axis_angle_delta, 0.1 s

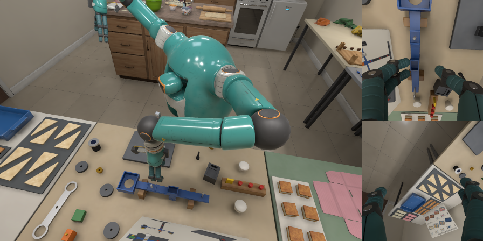R 329 -334 454, 27 -2 -96, 9 100 0, 126, tips 0 -75 146, 12 74 147, -12 74 147. L 378 299 185, -6 5 -100, -71 -71 0, 44, tips 0 31 145, 12 -30 147, -12 -30 147. Base. Camera 518 600 805, -41 -55 -73, -83 56 4

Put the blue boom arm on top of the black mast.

right position: 0.0 0.0 0.0; rotation: -0.79 0.53 -0.30 0.1
left position: 0.9 1.8 -4.5; rotation: -0.66 -0.75 0.00 4.0; thumb: 0.0 0.0 0.0; index: 0.0 0.0 0.0; middle: 0.0 0.0 0.0
